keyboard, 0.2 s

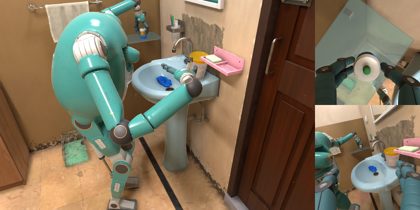R 86 411 981, -12 7 99, 97 21 10, 126, tips 0 -75 146, 12 74 147, -12 74 147. L -131 459 1833, 14 97 21, 82 1 -57, 55, tips 0 37 146, 12 -36 147, -12 -35 146. Base. Camera 1434, -2 53 85, 100 4 0

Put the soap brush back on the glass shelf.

L> a1 r12 s3 z18 thumb 0 10 0 index 0 -9 0 middle 0 -10 1
